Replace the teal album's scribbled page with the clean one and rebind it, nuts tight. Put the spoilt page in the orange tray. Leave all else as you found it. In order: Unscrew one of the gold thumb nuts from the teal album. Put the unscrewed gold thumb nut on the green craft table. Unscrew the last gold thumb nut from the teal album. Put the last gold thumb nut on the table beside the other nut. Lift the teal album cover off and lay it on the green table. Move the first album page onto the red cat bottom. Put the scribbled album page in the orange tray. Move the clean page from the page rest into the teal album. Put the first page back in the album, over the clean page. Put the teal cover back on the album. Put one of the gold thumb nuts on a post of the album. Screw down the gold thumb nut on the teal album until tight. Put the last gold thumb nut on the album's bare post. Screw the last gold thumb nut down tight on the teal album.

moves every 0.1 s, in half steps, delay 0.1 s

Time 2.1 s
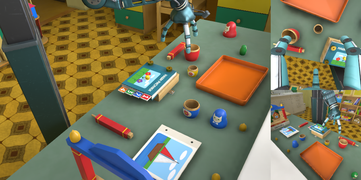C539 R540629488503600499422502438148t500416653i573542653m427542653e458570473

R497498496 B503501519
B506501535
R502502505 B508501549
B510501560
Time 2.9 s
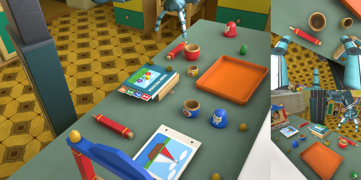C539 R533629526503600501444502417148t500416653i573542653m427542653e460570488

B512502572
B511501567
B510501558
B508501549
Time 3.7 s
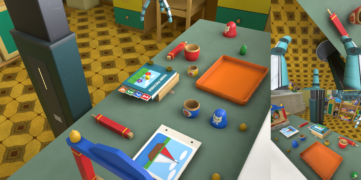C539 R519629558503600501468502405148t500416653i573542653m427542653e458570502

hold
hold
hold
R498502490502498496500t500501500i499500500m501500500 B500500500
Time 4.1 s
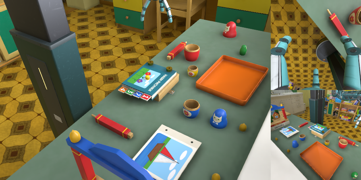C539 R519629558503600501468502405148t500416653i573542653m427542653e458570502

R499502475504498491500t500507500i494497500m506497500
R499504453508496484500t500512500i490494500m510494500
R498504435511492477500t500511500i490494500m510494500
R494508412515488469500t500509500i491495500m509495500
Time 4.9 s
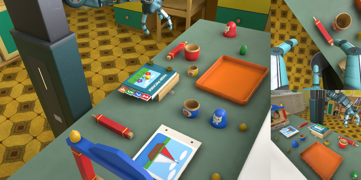C539 R518631531531594516482522404112t500433653i554531653m446531653e436573488

R478508398487488498500t500508500i491495500m509495500
R473508400483488512500t500508500i490494500m510494500
R471510399482490524500t500508500i490494500m510494500
R468508400482490532500t500508500i490494500m510494500
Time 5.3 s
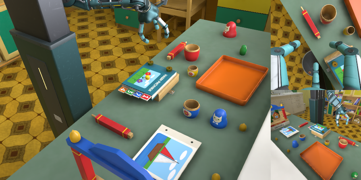C539 R513633510529595511490515402089t500442653i544525653m456525653e429572489

R468508402483492534500t500508500i490494500m510494500
R471508413485492531500t500509500i491495500m506497500
R476508426490494526500t500512500i495497500m505497500
R483506447492496521500t500512500i497498500m504498500
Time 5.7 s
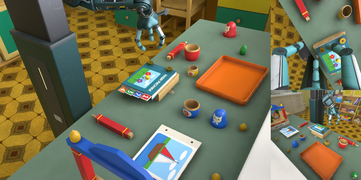C539 R506635491508600503494504400066t500453653i533519653m466520653e436573490

R490502466493498514500t500504499i494496498m506496498
R494500484t500516495i478487491m523487491
Rt500504500i500500499m501500500
Rt500514497i489494496m512493496
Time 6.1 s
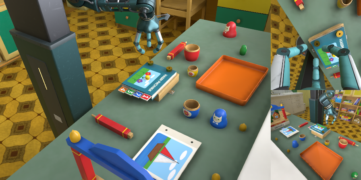C539 R504635484500600500495500400036t500467651i520511649m479512649e441573489

R500500500t500496502i512507504m489506504
R501500498500498500500i508505503
R501502498499492497500
R500502500498486495500m495503501
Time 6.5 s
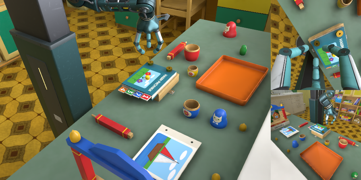C539 R504635484500600500497500400048t500466652i528516652m473516652e441573489

R500502500498474490500
R501502498496460485500
R502504496494448481500
R501506498490442480500
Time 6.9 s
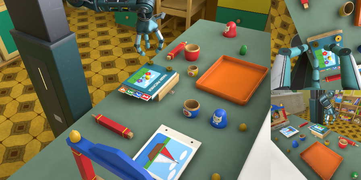C539 R504636484509600499518497402053t500465652i530517653m470517652e440573489

R502506496488440479500
R502504496486438478500
R502504496483438481500
R501506498480438481500
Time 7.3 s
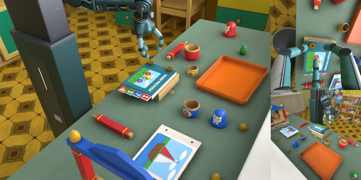C539 R505637483525597498557483419053t500465652i530517653m470517652e438573490

R501506498477438484500
R501504498476438486500
R501504498476436490500
R501506498474436494500
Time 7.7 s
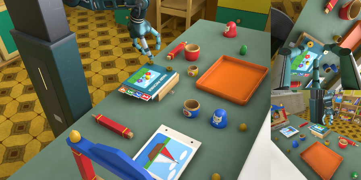C539 R506638483538593496585464461053t500465652i530517653m470517653e434573490

R503506499472436498500
R502506501471436499500
R502506501473438505500
R502508501475438510500
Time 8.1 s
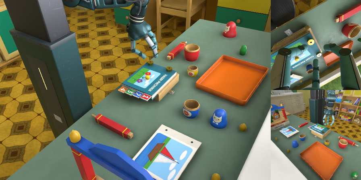C539 R506639482540591496592460504053t500465652i530517653m470517653e433573490

R502508501477440515500
R501510503480442519500
R500512504485444526500
R502512505490448531500
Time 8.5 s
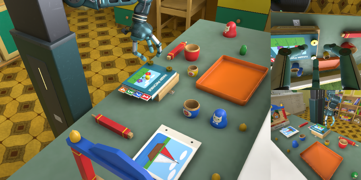C539 R506642483528596498582477552053t500465652i530517653m470517653e439573489

R502514505492454534500
R502516505497462534500
R502520505499476529500
R500524504501490521500
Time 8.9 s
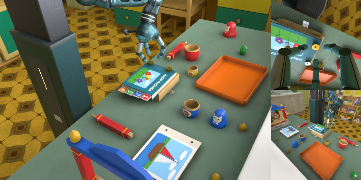C539 R506645484506600499568497573053t500465652i530517653m470517653e450572490

R499528502501504512500
R499528502502512505500
R500522500501512503500
R500516500500508500500
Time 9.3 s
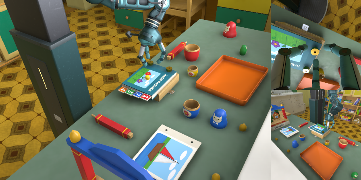C539 R505650484500600500571500571053t500465652i530517653m470517653e455572491

R500510500
R498506499500502500500
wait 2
Rt500502500i497499500m502499500
R497500496t500505500i496497500m504498500
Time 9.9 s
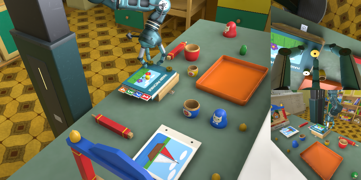C539 R506652484500600500573500569053t500465652i530517653m470517652e457571491

R495498496
R495498496t500504500i495497500m504498500
Rt500504500m504498500
Rt500504499i494497498m505497499
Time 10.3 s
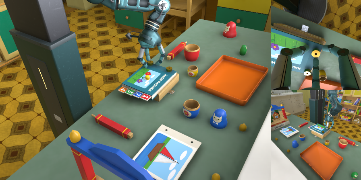C539 R505652484500600500573500569043t500470652i526515653m474515652e456571490

Rt500517493i479488489m521488490
Rt500503499i495497498m504498498
Rt500510497i488493495m512493495
R500498500t500513495i480489489m519489489
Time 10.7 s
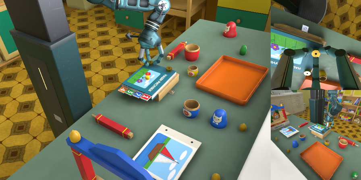C539 R505652484500600500573500569023t500480649i517510649m482510649e456571490

R500498500500492500500t500520490i473485482m526485483
R500500500500454500500
R500500500500412500500
R498498499501388498500
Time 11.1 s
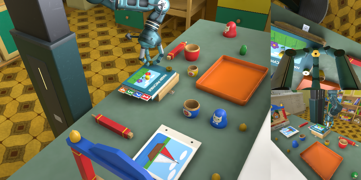C539 R505652484500600500557500582019t500482649i515509649m484509649e452572491

R498498499501382498500
R498500499500382500500
R500500500500382500500
R500500500501384498500
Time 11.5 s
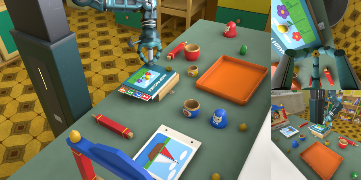C539 R505652484499600500487500599019t500482649i515509649m484509649e442573489

R498500499501386498500
R498500499501398498500
R498500499501414498500
R500500500501426498500t500514492i479488486m520489487
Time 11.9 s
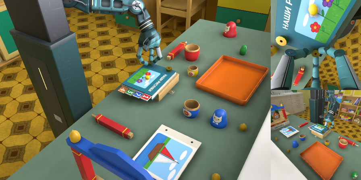C539 R505652484499600500420499561019t500482649i515509649m484509649e429572488

R500500500501448498500t500505497i492495496m508495496
Rt500499500i500500501m500500501
R500500500500518500500t500499500i501500500m499500500
R500500500499552502500t500499500
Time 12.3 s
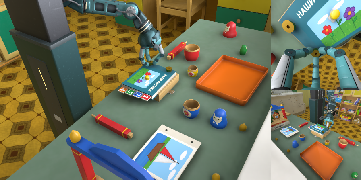C539 R505651484500600500404500528022t500481649i516509650m483510650e426572489

R500502500499572502500i500500499m500500499
R500500500500590500500
R500500500500606500500
R502500501500616500500
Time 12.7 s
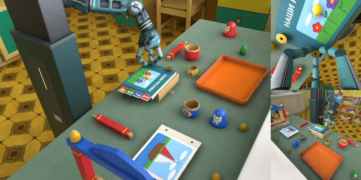C539 R505652484499600500426500568024t500479650i517510650m482510650e430572488

R502500501498618499500
R502500501499618502500t500501500m502499499
R502500501499618502500t500496503i505503503m495503503
R502498501502618501500t500499503
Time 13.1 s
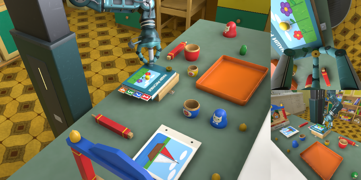C539 R505652484500600500510500599024t500480650i517510650m482510649e447573490

R500498500502616501500t500503500i494497499m505497499
R500500500501584503500t500516493i479488489m521488489
R500500500499538502500t500500501i501500501m499500501
R500500500500476500500t500501501i498499500m500500501
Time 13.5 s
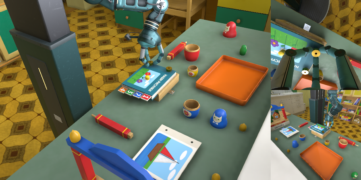C539 R505652484500600500569500573021t500481651i516509651m483510650e455572490

R500500500500422500500t500511495i486492492m512493494
R500500500500390500500t500522488i473484482m526485483
R500500500500382500500t500518490i477487486m521488487
R500498500500382500500t500519489i476486484m523487485
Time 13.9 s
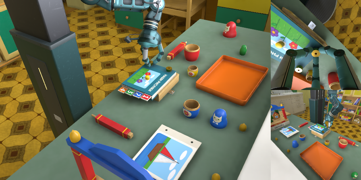C539 R505652484500600500523500597019t500482651i515509650m484509650e446573490

R500498500500382500500t500522487i473484481m526485482
R498500499501382498500t500523486i472484479m527484480
R498498499501384498500m527484481
R498498499501396498500
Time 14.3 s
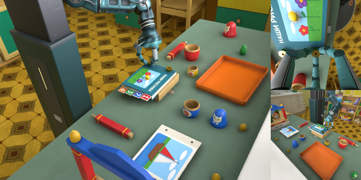C539 R505652484499600500452500588019t500482651i515509650m484509650e435573488

R500498500501412498500
R500500500501422498500t500520488i474485482m524486483
R500498500501444498500t500510496i488493494m512493494
R500498500501470498500t500499500i500500501m500500501
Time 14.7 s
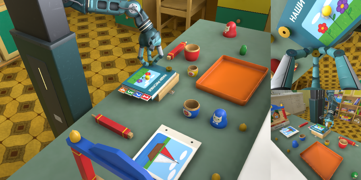C539 R505652484500600500408500539019t500483650i515509650m484509650e427572489

R500500500500510500500t500499500i501500500m499500500
R500500500499546502500t500499499i501501499m499501499
R500500500499570502500t500499499i501501499m499501499
R500500500500586500500t500498499i502501499m498501499
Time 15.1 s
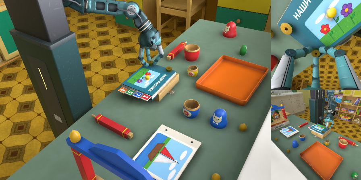C539 R505651484500600500409500540024t500480651i517510651m483510651e427572488

R500500500500602500500t500498500m498501500
R502500501500614500500t500499500
R502500501500618500500t500498501i502501501m498501501
R502500501499620502500t500497502i503502502m497502502
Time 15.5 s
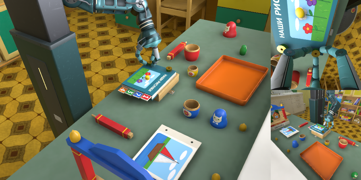C539 R505651484500600500465500594028t500478650i519511650m481511650e439573489

R502500501499618502500t500496502i504502502m497502502
R502500501499618502500t500502501i498499501m502499501
R499500502499616502500t500504501
R500498500499592502500t500505500m504498500
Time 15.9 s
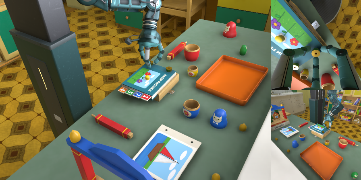C539 R505652484501600500537500593034t500475652i522513652m478513652e450572490

R500498500502550501500t500505500i496498500m504498500
R500500500502488501500i496498500m504498500
R500500500502430501500t500504498i497498498m504498498
R500500500500394500500t500514493i484491491m515491491
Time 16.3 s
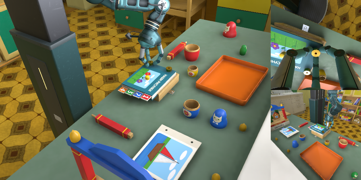C539 R505651484500600500568500573023t500480653i518510652m483510652e455572490

R499500502500384500500t500523487i474485482m526485482
R500500500501382498500t500526485i471483479m529483479
R498498499501382498500i471483479m529483479
R498498499501382498500
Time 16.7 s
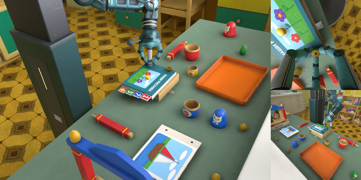C539 R505652484499600500496500600019t500482652i515509651m485509651e443573490

R498498499501382498500
R498498499501392498500
R498498499501410498500
R498500499501420498500
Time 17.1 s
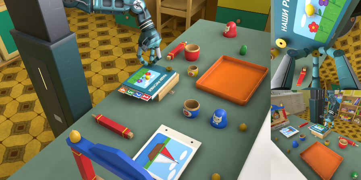C539 R505652484499600500424499565019t500483651i515509651m485509651e430572488

R500498500501438498500t500513494i484491491m516491491
R500498500501464498500t500499500i499500500m501500500
R500498500501502498500i501500500m499500500
R500500500502540501500t500499500i501501500m499501500
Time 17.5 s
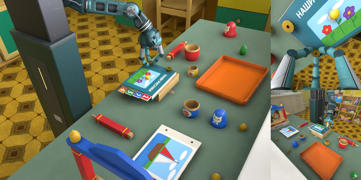C539 R505652484500600499404500527020t500482652i516509651m484509651e426572489

R500500500502566501500t500499499i501501499m499501499
R500500500500584500500t500498499i502501499m498501499
R500500500498600499500t500494500i505503500m495503500
R502500501498612499500t500493501i505503501m495503501
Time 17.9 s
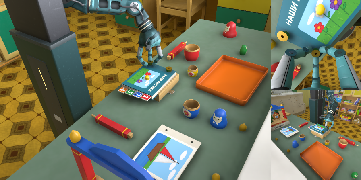C539 R505651484499600500422499562025t500479652i518510651m482511651e429572488

R502500501500618500500t500496501
R502500501499618502500i502501501
R501500503501618503500
R501500503502618501500t500505500i497498501m503498501
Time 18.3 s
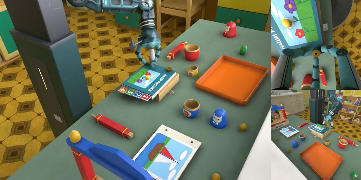C539 R505651484501600500492500600036t500473652i522513652m477513652e442573489

R500500500502618501500m508496500
R500500500499598502500t500505500i496498500m504498500
R500500500499558502500t500505500i495497500m505497500
R500500500501524503500t500502499i497498499m503499499
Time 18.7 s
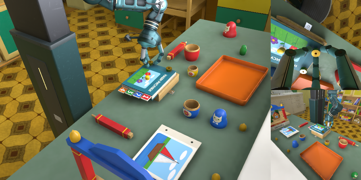C539 R505651484500600499569500572027t500479652i519511653m482510652e455572490

R500500500502506501500t500510496i487492494m513492494
Rt500519490i476486484m524486484
Rt500526485i469482476m532482476
Ri470483477
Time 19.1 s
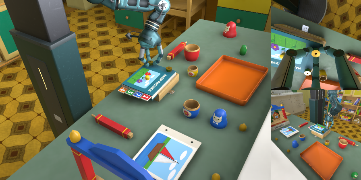C539 R505652484500600500573500568019t500482651i515509651m485509651e456571490

R500498500500478500500t500521488i473485482m527484481
R499498502500434500500t500519490i476486484m525485483
R499498502500398500500t500518491i477487486m523486485
R499498502500384500500t500517492i479487487m522487486
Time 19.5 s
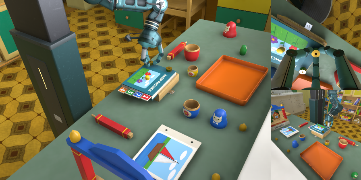C539 R505652484500600500541500591019t500482651i515509651m485509651e451572491

R498498499501382498500i479488487m521487486
R498498499501382498500t500516492i480488488m520488487
R498498499501382498500i480488488
R498498499501382498500i481488488m520488488
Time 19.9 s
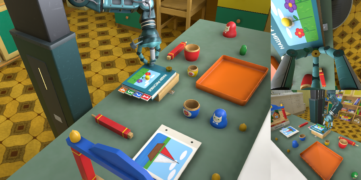C539 R505652484499600500469500595019t500482651i516509651m485509651e440573489

R498498499501390498500
R498500499501404498500t500515492m519488488
R498500499501416498500i481489489
R500498500501434498500t500509496i488493494m512493494
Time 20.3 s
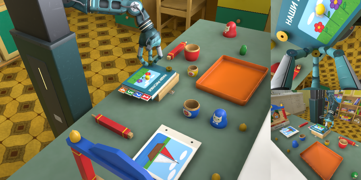C539 R505652484499600500413499550019t500482651i516509651m485509652e429572488

R501498498499460497500t500502499i498499499m502499499
R501500498501492498500t500499500i501500500m499500500
R500500500502532501500t500498500i501501500m499501500
R499500502502562501500t500498500i501501500m499501500
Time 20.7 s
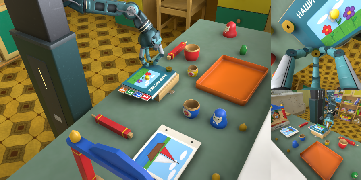C539 R505651484500600500405500531023t500480652i517510652m483510652e426572489

R500500500500580500500t500498500i502501500m498501500
R500500500498596499500t500495500i505503500m495503500
R502500501498610499500t500494500
R502500501500618500500t500496500m496502500
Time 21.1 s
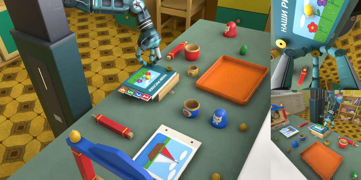C539 R505651484500600500448500585033t500475652i521512652m479512652e434573488

R502500501500620500500
R502500501499618502500
R502500501501618503500t500503500i497498500m503498500
R499500502501618503500t500508500m504498500
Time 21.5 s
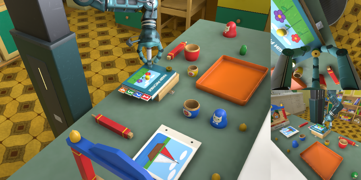C539 R505651484501600500529500596035t500474652i522513652m477513652e448573490

R499500502501604503500t500509500i496498500
R500498500499566502500t500504500i496498500m504498500
R500498500500514500500t500499500i496498500m504498500
R500500500502452501500t500498500i496498500m504498500
